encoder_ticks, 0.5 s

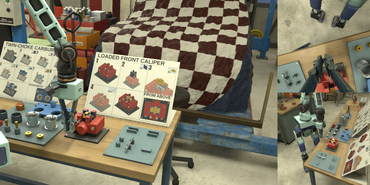R joints -34 17 -32 138 18 29 -46, 344 28 95, 0 0 -100, -55 83 0, 9. Torso joints 412. Base. Camera -87 -872 627, 60 71 -37, 78 -63 4
1659,2237,1690,3616,2252,2379,1530,9,412,0,0,2048

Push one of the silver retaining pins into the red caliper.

1633,2240,1703,3619,2258,2375,1563,0,412,0,0,2048
